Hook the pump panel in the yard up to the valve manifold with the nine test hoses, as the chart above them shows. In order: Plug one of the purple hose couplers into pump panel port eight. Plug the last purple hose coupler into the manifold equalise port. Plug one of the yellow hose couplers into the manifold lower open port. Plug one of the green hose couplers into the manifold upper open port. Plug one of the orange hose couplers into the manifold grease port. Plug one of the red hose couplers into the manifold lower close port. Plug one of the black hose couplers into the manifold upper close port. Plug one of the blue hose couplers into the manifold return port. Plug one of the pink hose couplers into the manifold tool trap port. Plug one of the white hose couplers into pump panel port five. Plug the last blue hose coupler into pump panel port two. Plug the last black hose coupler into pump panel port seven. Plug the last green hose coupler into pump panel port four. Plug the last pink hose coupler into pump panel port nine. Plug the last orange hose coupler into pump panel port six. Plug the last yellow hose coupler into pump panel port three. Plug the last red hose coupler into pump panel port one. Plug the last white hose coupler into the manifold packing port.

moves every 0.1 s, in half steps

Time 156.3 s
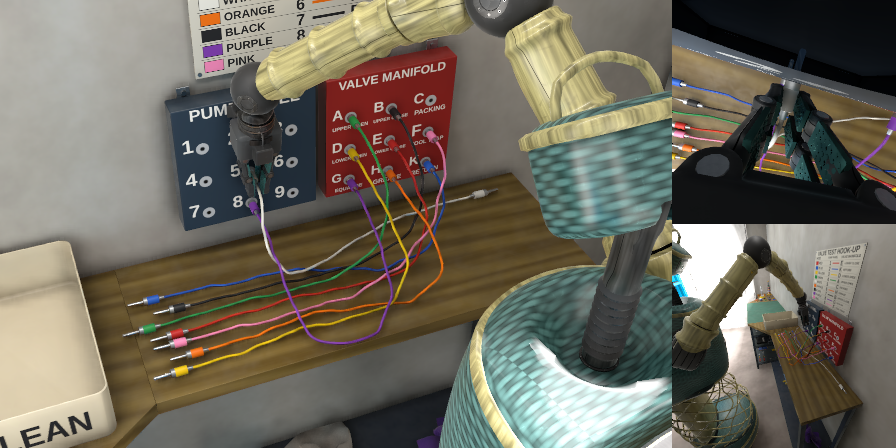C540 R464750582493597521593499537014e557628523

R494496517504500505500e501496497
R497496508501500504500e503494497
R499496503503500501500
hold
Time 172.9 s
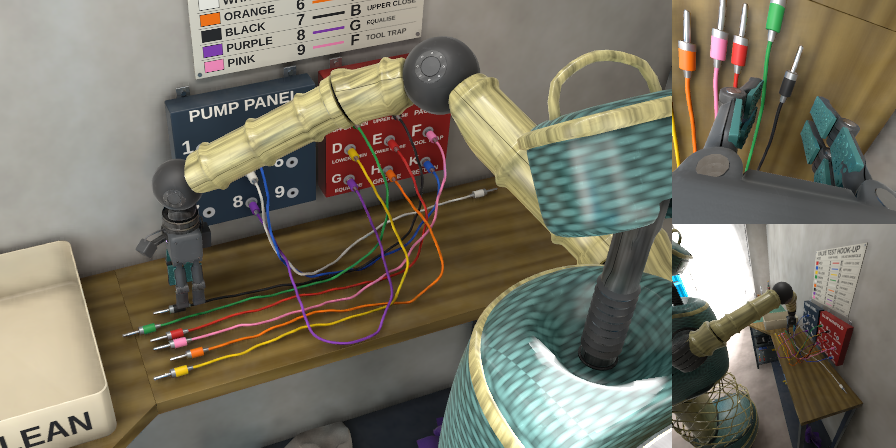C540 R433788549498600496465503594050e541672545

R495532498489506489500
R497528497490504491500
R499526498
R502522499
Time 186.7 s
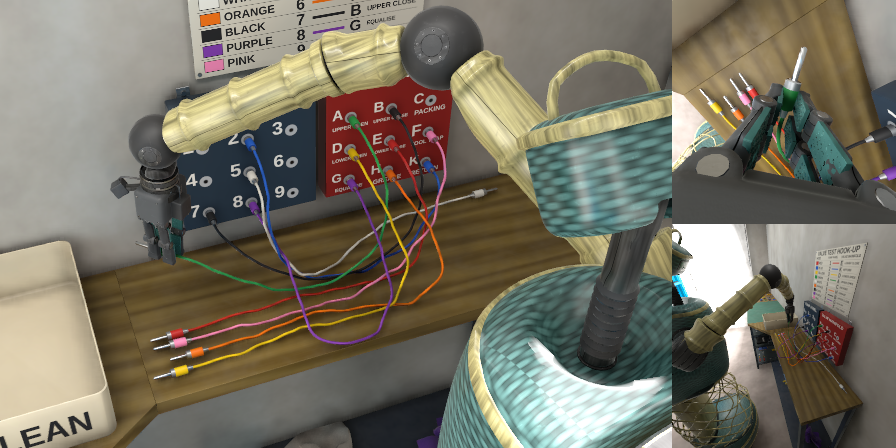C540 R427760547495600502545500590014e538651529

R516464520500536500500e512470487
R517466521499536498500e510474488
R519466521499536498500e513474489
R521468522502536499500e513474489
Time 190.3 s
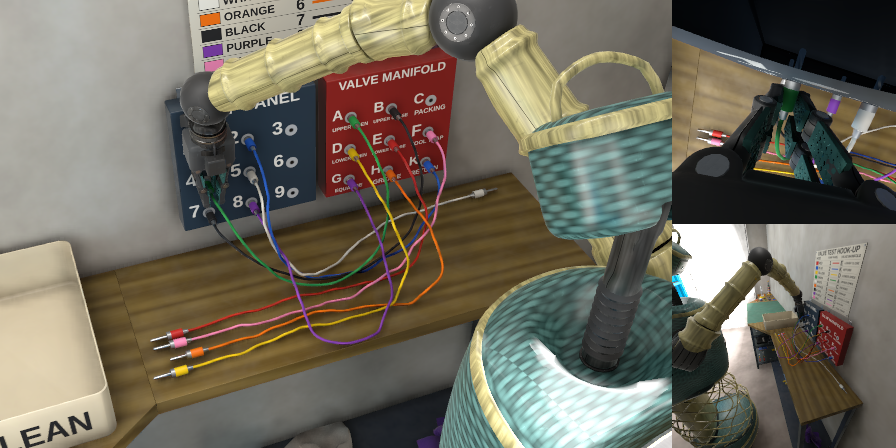C540 R445750574492597521593499537014e546636521

R497494508503500503500
R498494505
R499496503503500501500
hold
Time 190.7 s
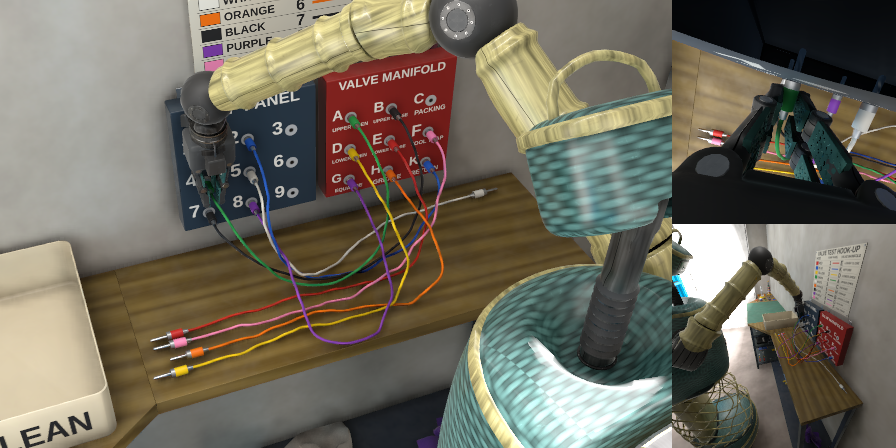C540 R445750574492598520593500537014e546635521

hold
R500496504503500501540
R500496504503500501540
R500496504503500501540
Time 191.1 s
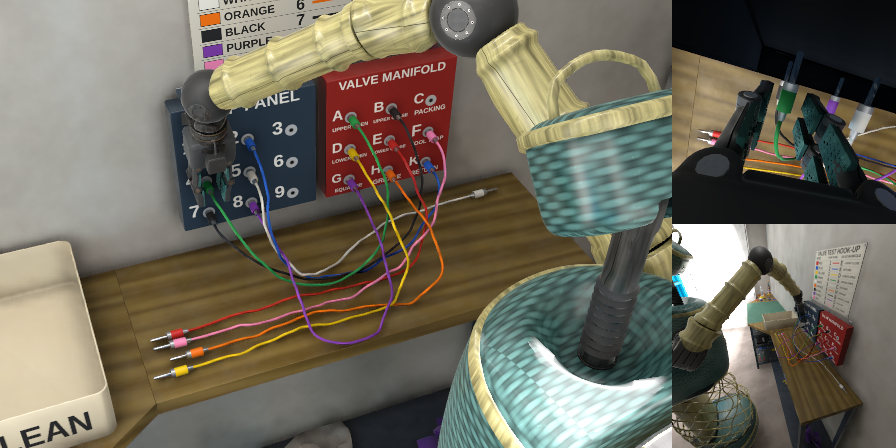C540 R445749575492597521593500537048e546635521

R499500498
hold
hold
R501498497
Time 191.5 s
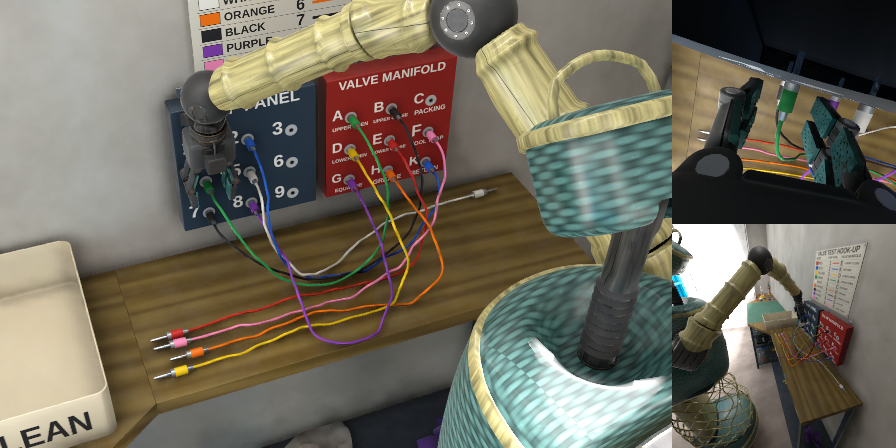C540 R445749575492597522593500537056e546635521

R504482483500498500500e515486499
R507466467498494501500e523474493
R504464455497482499500e526474494
R499474447497470499500
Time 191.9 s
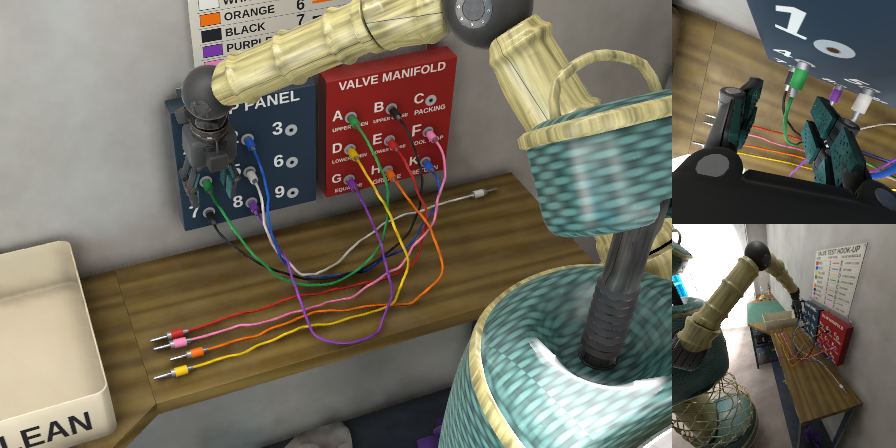C540 R445743567490598520589500546056e550631520

R496488446497464497500
R494496446495464498500
R493504447495464498500
R491510450497462497500
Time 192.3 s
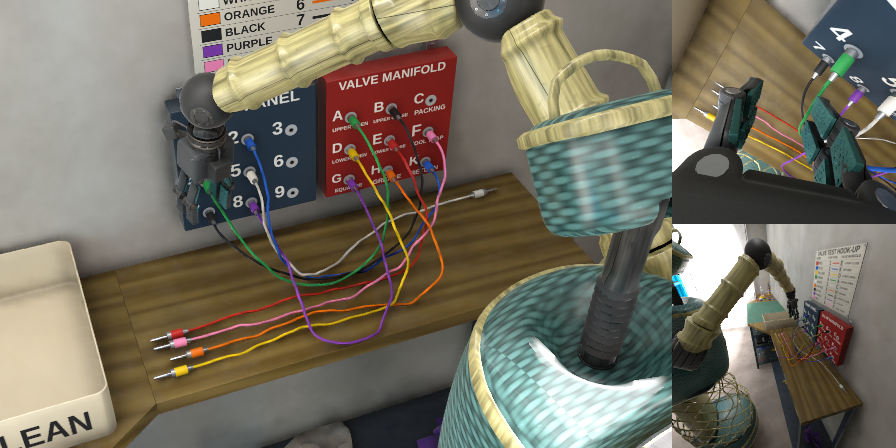C540 R444743556487598514573500568056e554629521

R490516450497462497500
R490520450497464497500
R491526454496464495500e499524526
R490530457496462495500e496528529
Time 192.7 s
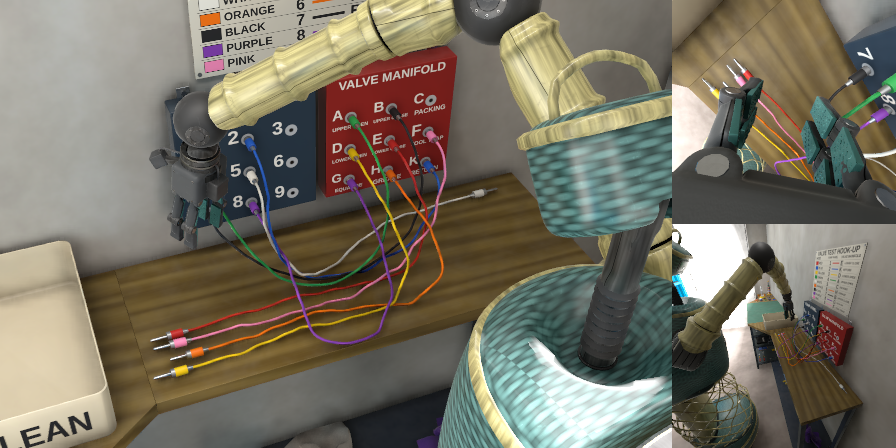C540 R442748545487599508551499586056e554632525

R489534461497462497500e493528526
R491536461497464497500e490530523
R490536463499464496500e486532520
R492540467499464496500e484534521
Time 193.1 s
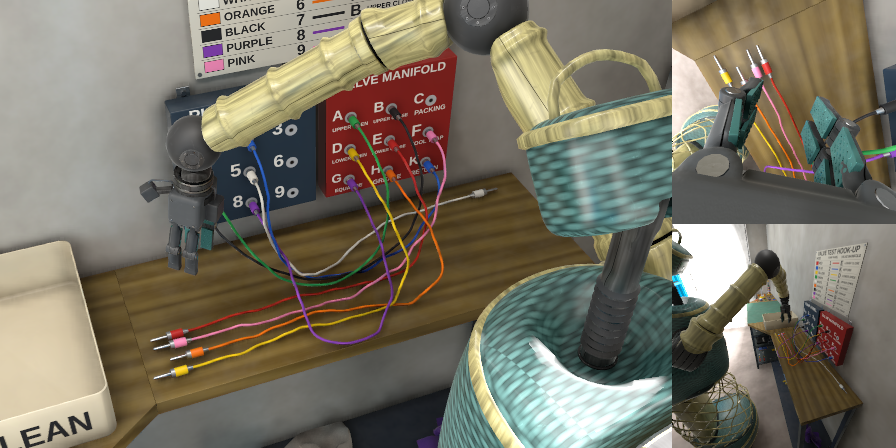C540 R439756537488599504525500597056e552639530

R490542469499462496500e484536521
R492544473499462496500e482540520
R493544475500464496500e481540518
R493546477500464496500e481540518
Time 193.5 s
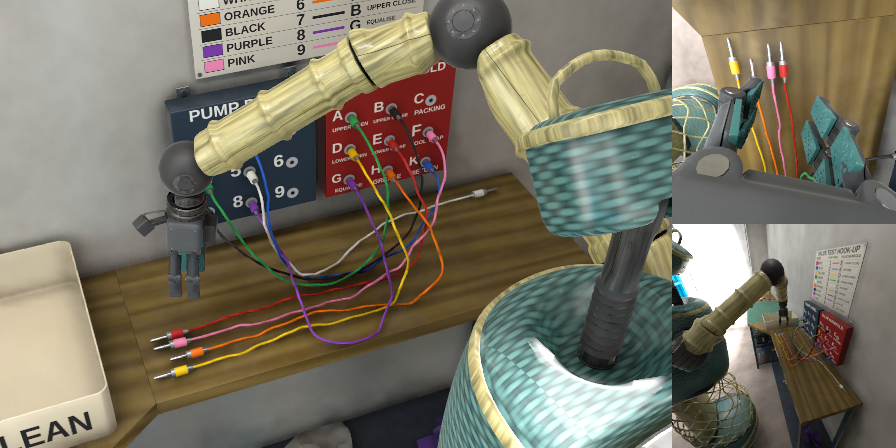C540 R438765532491600500498499600056e548647534

R495550481500464496500
R494552483500464496500
R496558484500466496500
R498562488501470497500
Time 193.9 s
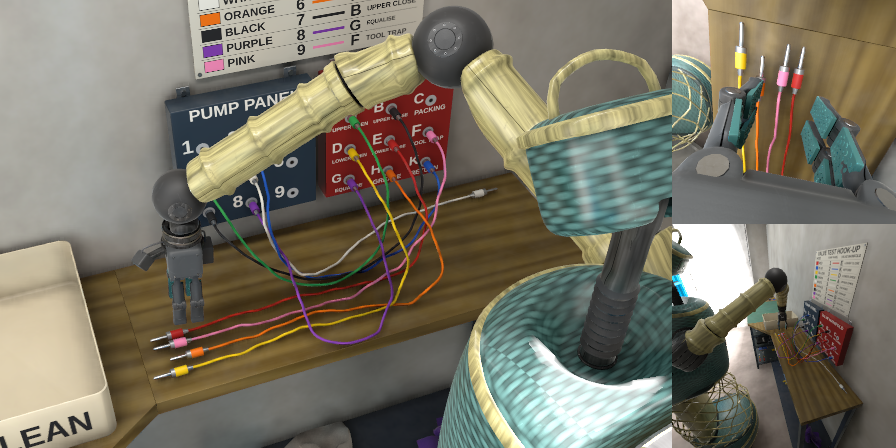C540 R437777528495600499472500596056e543656537

R497560493500482500500
R499550496500494500500e487534509
R499528498e491520505
R500508500e498504501
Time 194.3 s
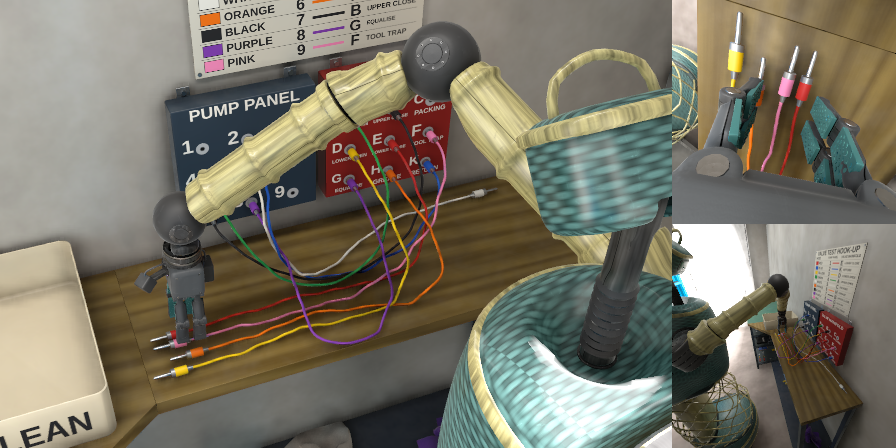C540 R436786528495600498467500594056e539663539

hold
hold
R507506502500498500460
R515514505500496500460
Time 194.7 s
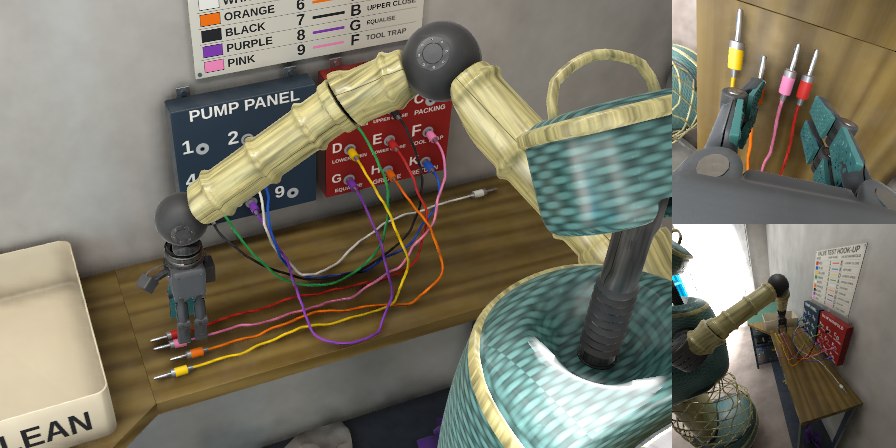C540 R437787528495600499466500594046e540663539

R520520507500494500460
R520522507500494500500
R515524505
R510524503500498500500
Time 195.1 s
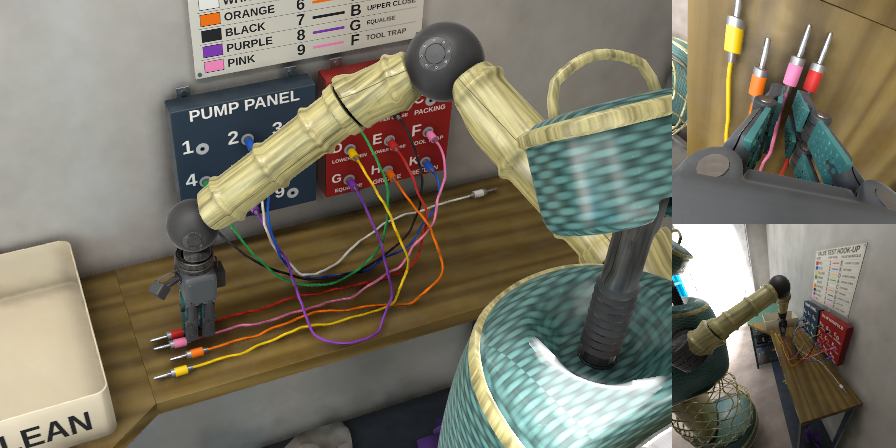C540 R441792529495600498463500593014e541664541

R504524499
R499520498
R498516501
R500510500
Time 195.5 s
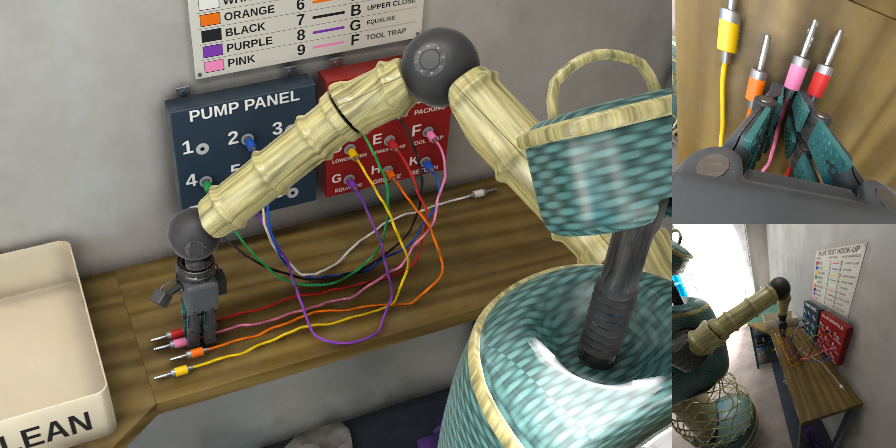C540 R441796529495600498462500593014e540666541

R500506500
hold
hold
R500502500500500500526
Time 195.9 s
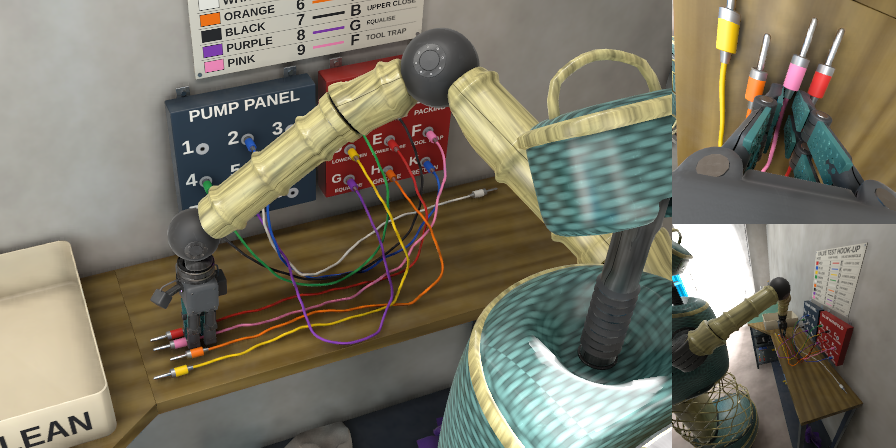C540 R441796529495600498462500593014e539667541

hold
hold
hold
hold
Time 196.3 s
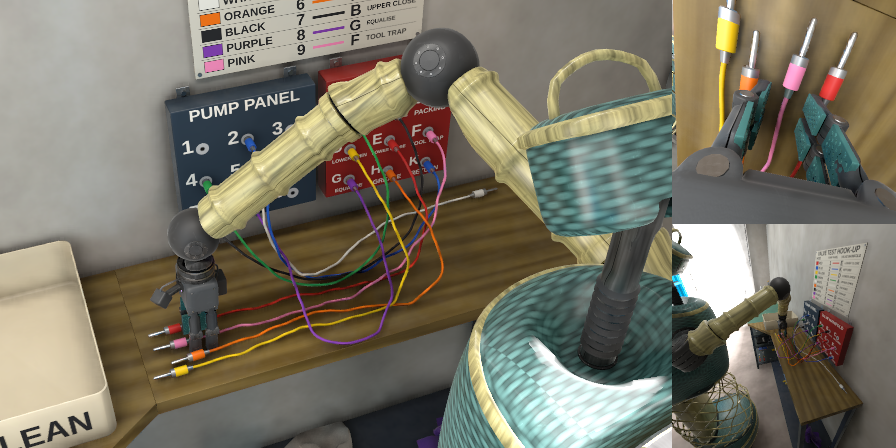C540 R441796529495600499462500593039e539667541

hold
R490502495498500501484
R481502490
R476502488500500500500
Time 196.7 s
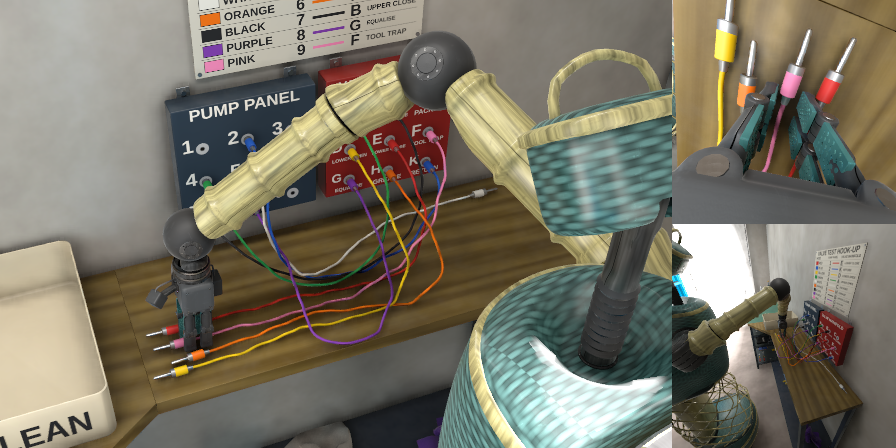C540 R439796528495600498462500593024e538668541

R478502487
R484502491
R493502498e500510506
hold
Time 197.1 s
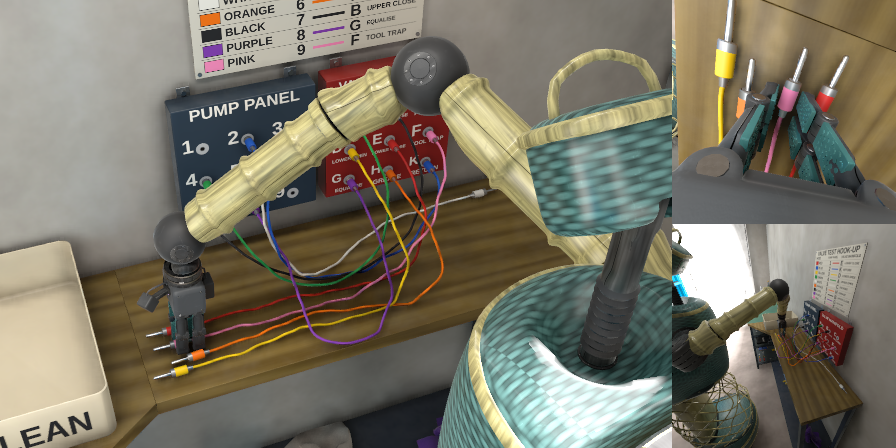C540 R436796527496600498462500593024e536669539

hold
R500502500501500502477
hold
hold
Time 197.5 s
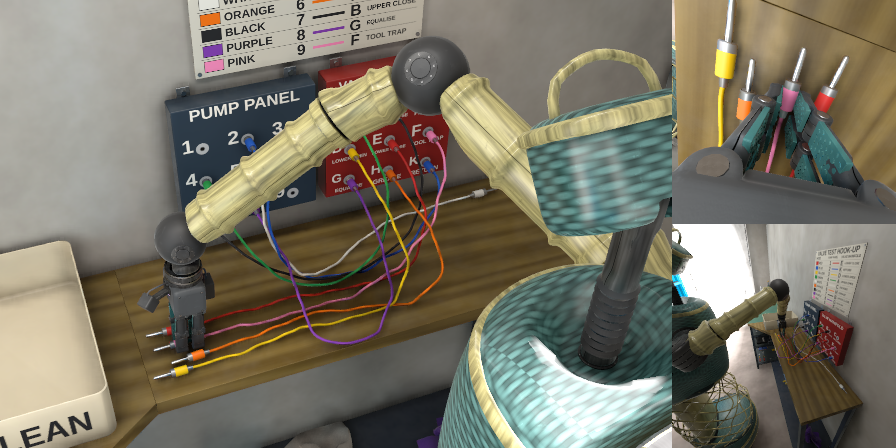C540 R436796527495600499462499593015e536669539

hold
hold
hold
R501480504
R504454509
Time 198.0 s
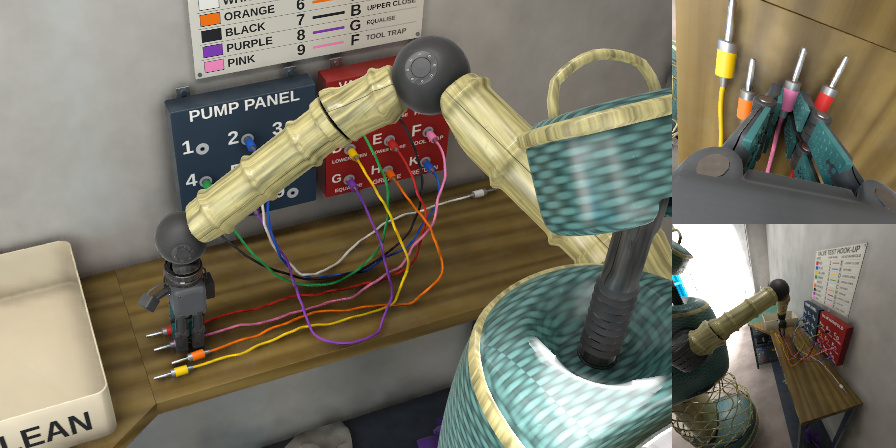C540 R436795527495600499462499593014e537668539

R508424516500506500500
R513408523499512498500e540450504
R513400529499522498500e543446501
R515404533500532500500e541442495
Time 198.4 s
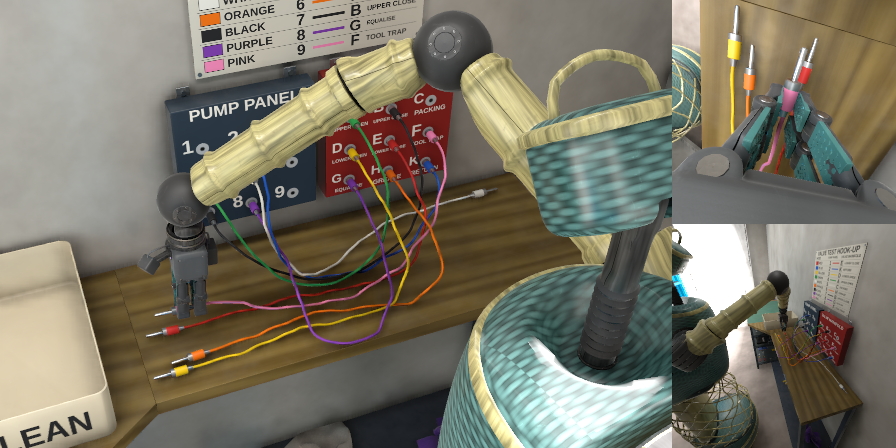C540 R438777532495600499471500596014e544657539

R518408536500536500500
R521410537500538500500
R523412538499538498500
R524412540499538498500
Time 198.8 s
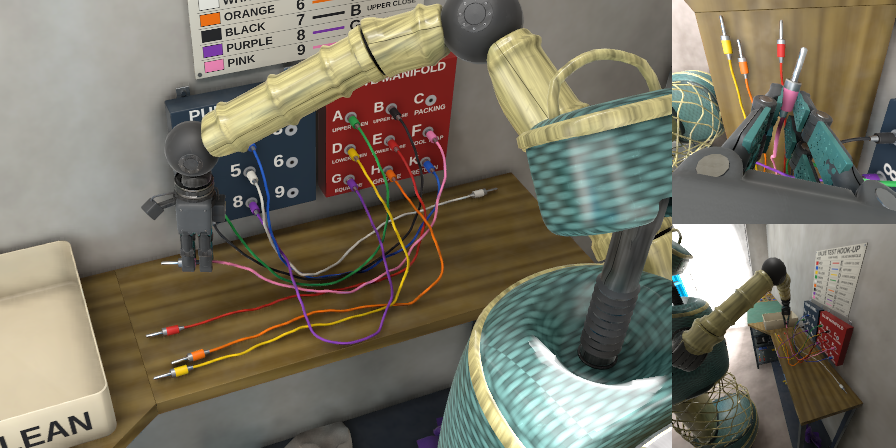C540 R443757540495600500499500600014e553644537

R525414542500538500500e541456491
R530416544500538500500
R533420547500536500500
R535420547500536500500
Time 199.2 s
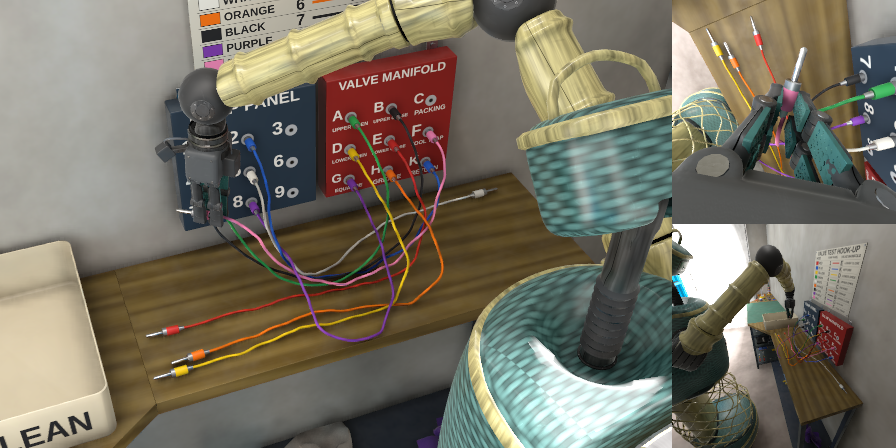C540 R449739549494600501527500596014e562635534

R539424547499538498500
R545428551499538498500e543466490
R552436553499538498500e547468495
R560446556502536499500e549468494
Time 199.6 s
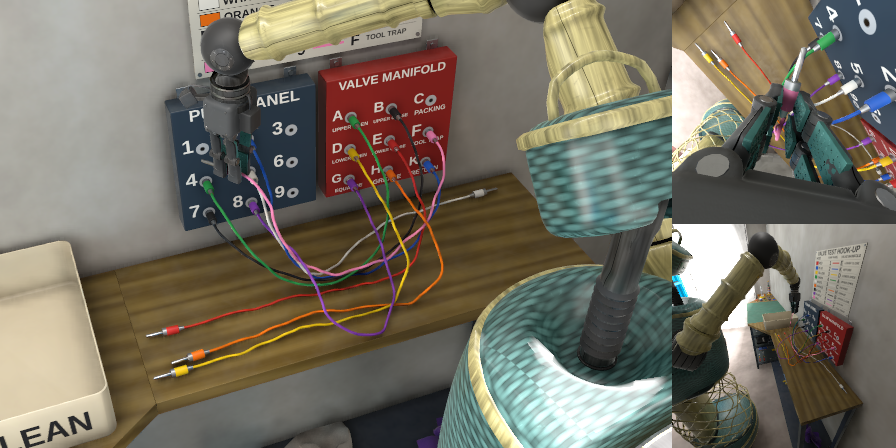C540 R459723560495600502553501585014e572626532

R568466555502536499500e550472496
R572490554500538500500
R572522547499538498500
R566550539499538498500
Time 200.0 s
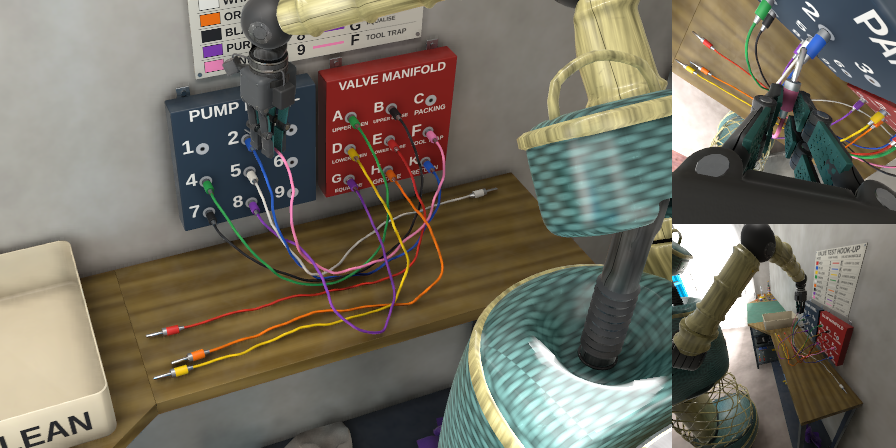C540 R474721572496600504574501567014e583621531

R554574529502538499500
R542584520502536499500e497508508
R534594515500532500500
R527602513500528500500
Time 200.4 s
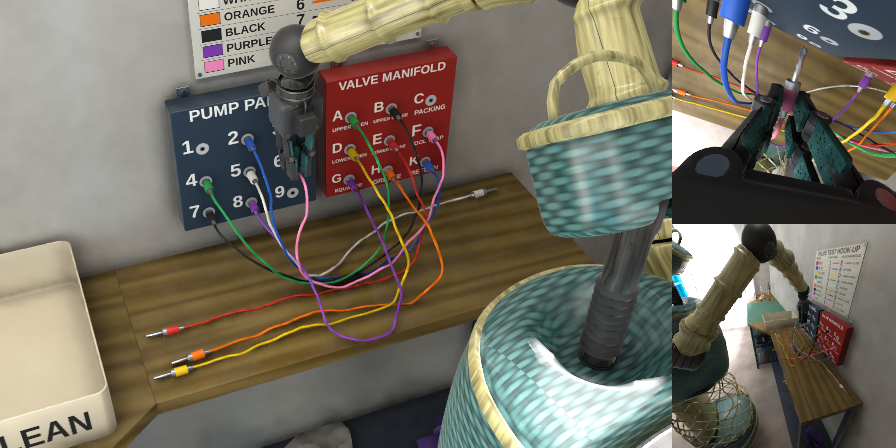C540 R484739577497600505589500545014e583623533

R520604512500518500500
R512596510e473534523
R509584512500502500500e476536526
R505568513e479532523
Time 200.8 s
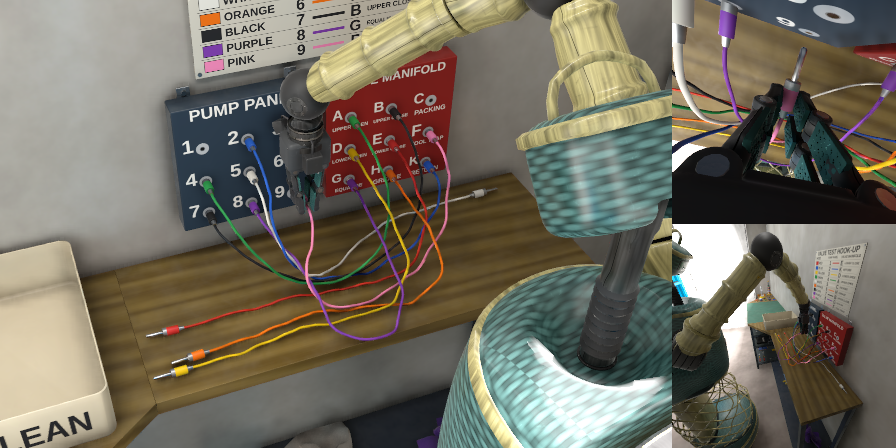C540 R488760580498600504593500537014e577630538

R500546511e483526517
R497528510e487518511
R497512508e494510507
Re497504503
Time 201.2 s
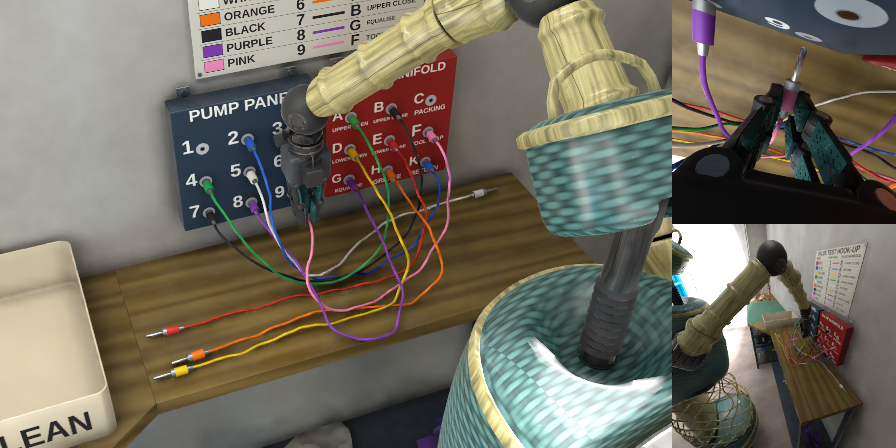C540 R487767582498600504593500537014e574634541

R500500500
hold
hold
R499500503
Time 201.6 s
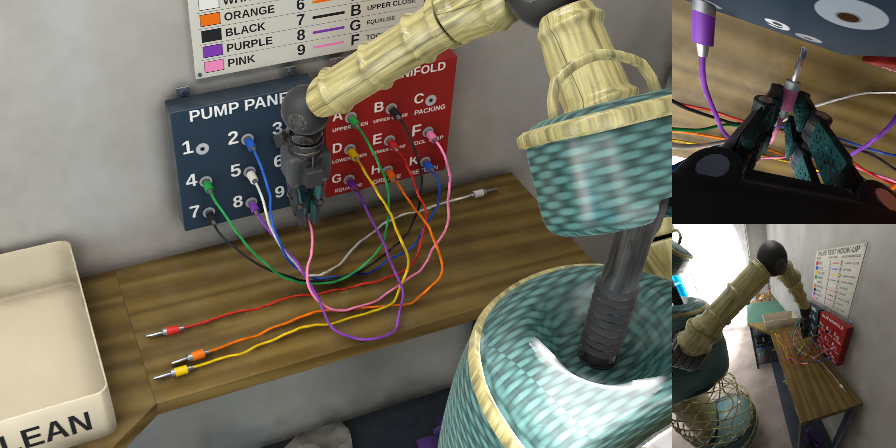C540 R487767582498600505593500537014e574634541

R497500508
R494498513
R494498513
R494500513
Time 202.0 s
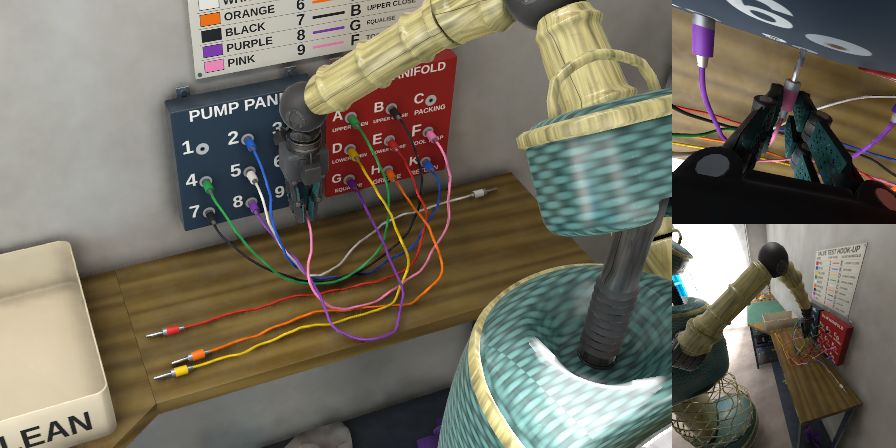C540 R487767584498600504593500537014e574635542

R493500516502500499500
R493500516509500501500
R494502513515500505500
R492500518521500509500
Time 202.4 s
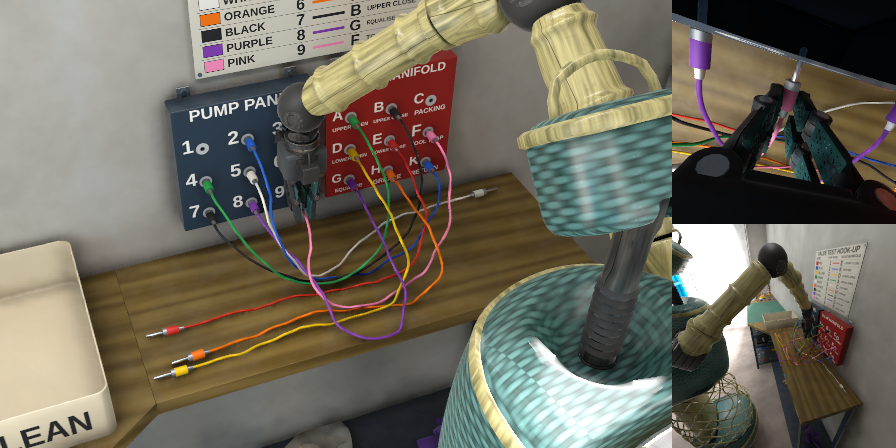C540 R486768587497600509593499537014e571635540

R490500525526498511500
R486498535526498511500e476480464
R485498534519500510500
R483498541514500508500
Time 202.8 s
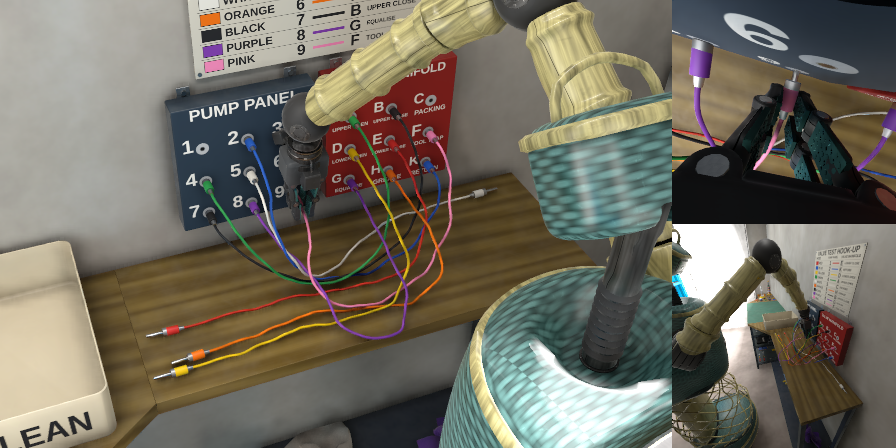C540 R485768589492598520593500537014e568632535

R483498539
R487496528
R489496526508500503500
R492496518505500502500
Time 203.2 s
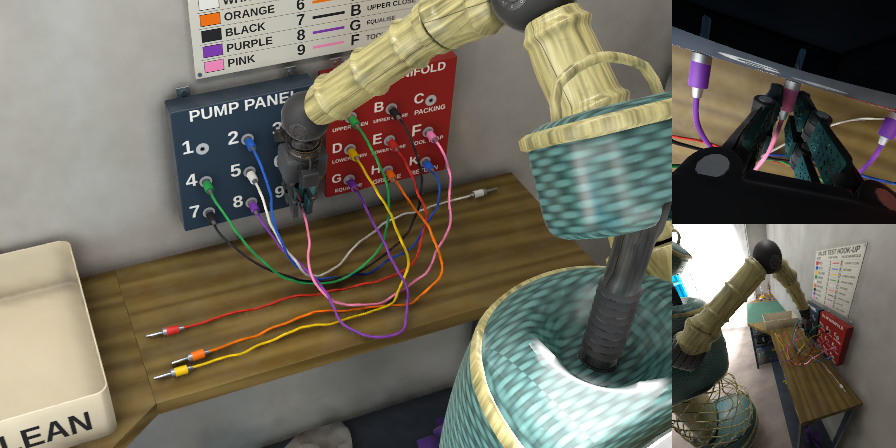C540 R484768590492597521593500537014e567633535

R497496508503500503500
R498496505503500501500
R499496503503500501500
hold
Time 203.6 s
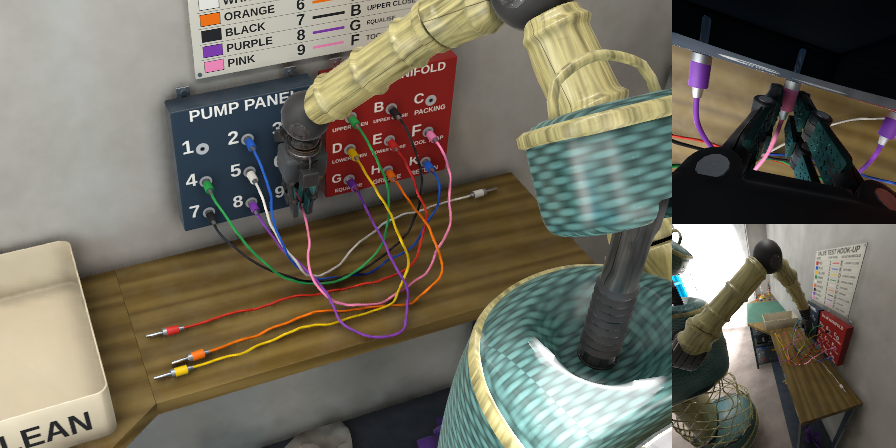C540 R484768590492598521593500537014e567632535

R499496503
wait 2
R499496503503500501540
R499496503503500501540
R499496503503500501540
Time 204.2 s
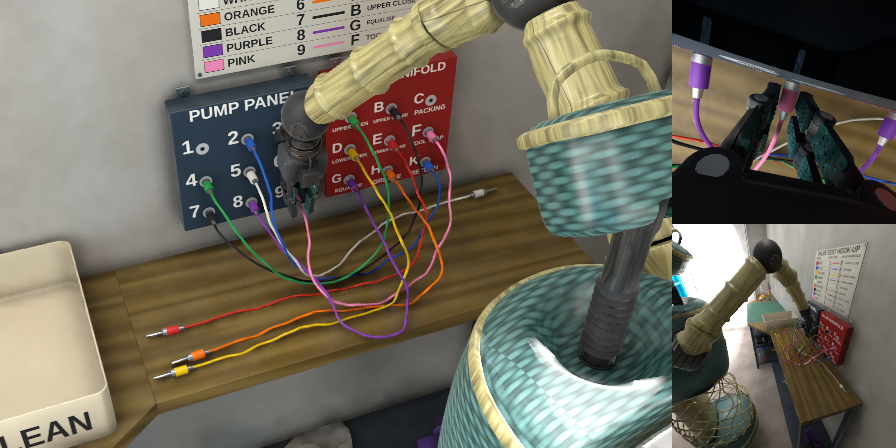C540 R484768591492597521593500537030e567632535

R499500498500500500526
R501500497
hold
R501488497
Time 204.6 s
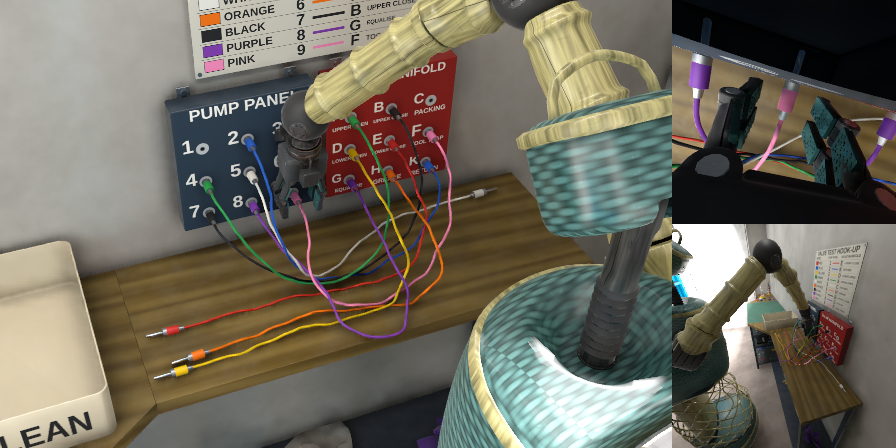C540 R484768591492597521593500537056e567632535

R500468496
R501442491500498500500
R501418487500492500500e544464487
R499402481499484498500e557464493
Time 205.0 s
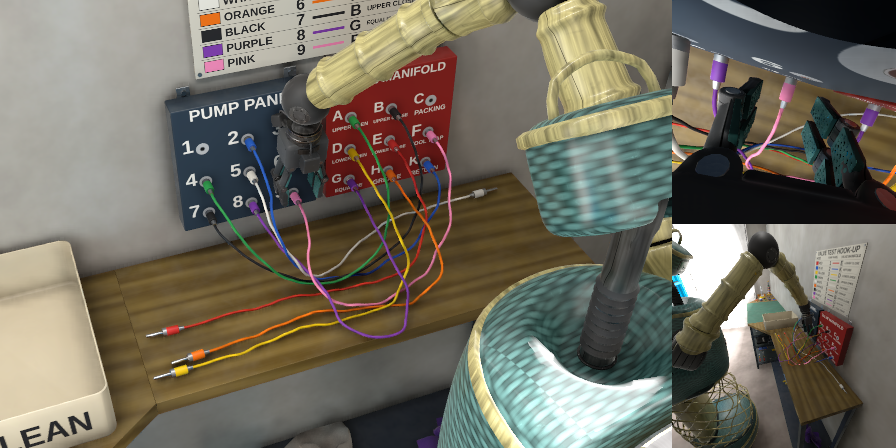C540 R484757589491597521592500540056e573626532

R496398478497476499500
R492400473495468498500
R488400468495464498500
R482406460497464497500
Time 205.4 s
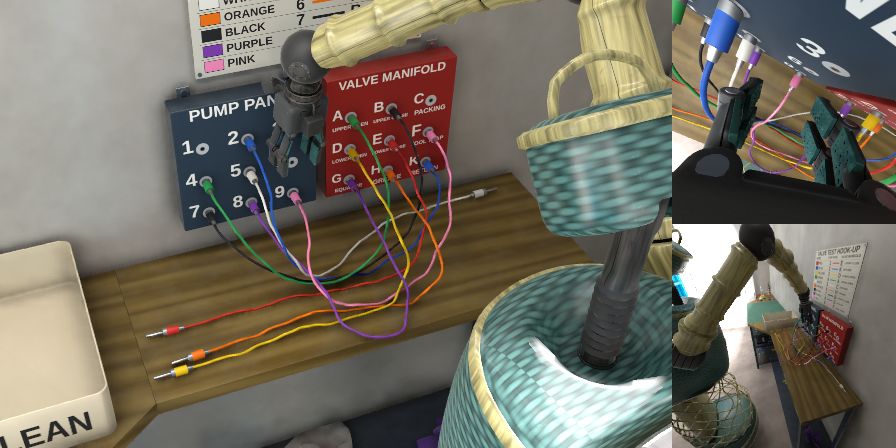C540 R483735583488598517581500559056e586620531

R477410451497464497500e536488499
R469420441497464497500e525492499
R463432433497464497500e509494495
R455448423497464497500e493496494
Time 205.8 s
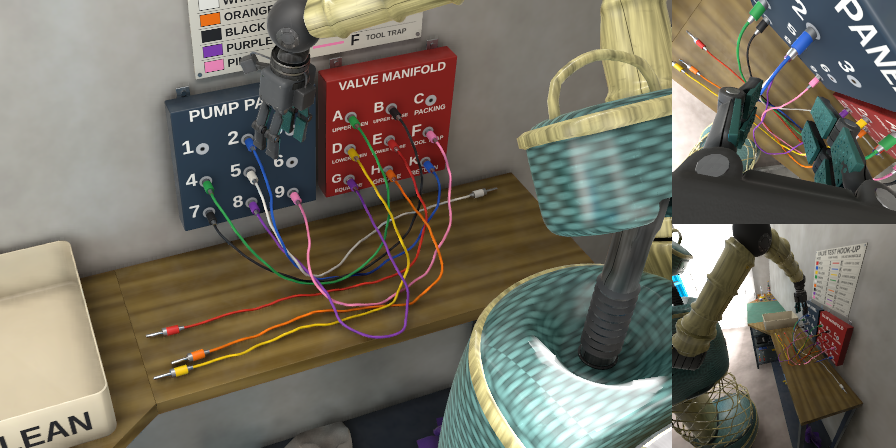C540 R477717571487598512562499578056e591617530

R449466412497464497500e481500495
R447490411497464497500e468506495
R445512414497464497500e459514499
R446530416497464497500e452520503
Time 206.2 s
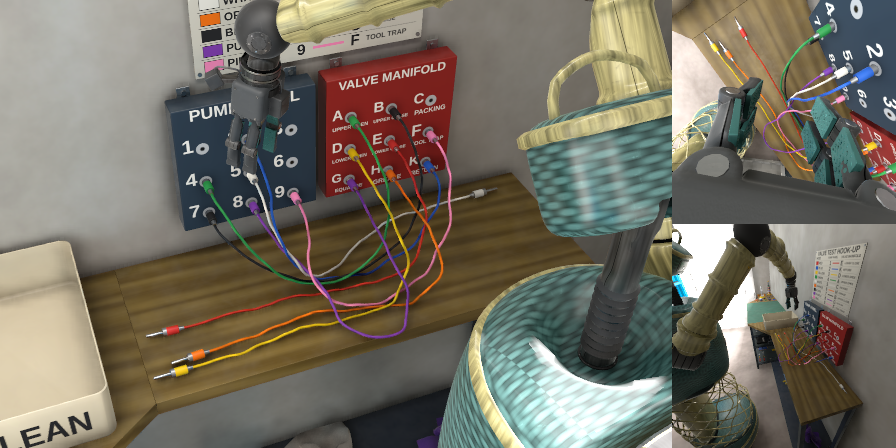C540 R465714552487599506539499592056e585618528

R449544419499464496500e447524507
R452558426499464496500
R458570435499464496500
R463580443499464496500
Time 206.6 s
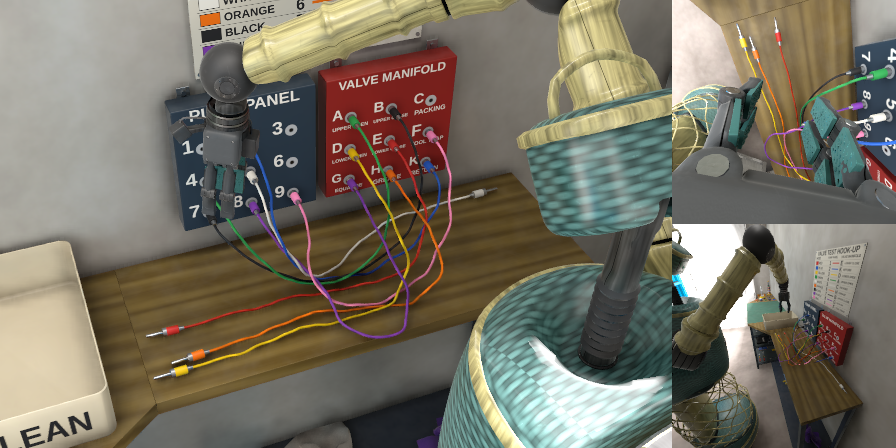C540 R455726536489599502512499599056e573624530

R469584448499464496500
R474590454499464496500e448552522
R477596462499464498500e449558524
R481600469499464498500e450558521
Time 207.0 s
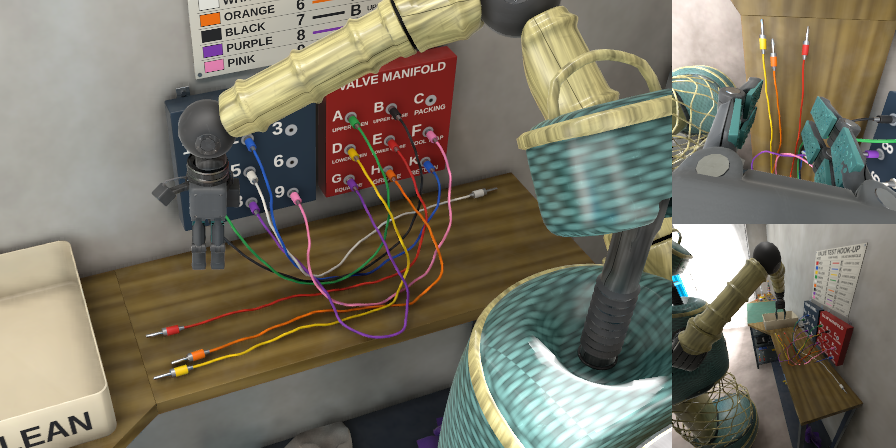C540 R449745526492600499485500599056e561635534

R486600473501464497500e452558521
R488600479501468497500e453560518
R490602485501474497500e454560515
R494600490501482497500
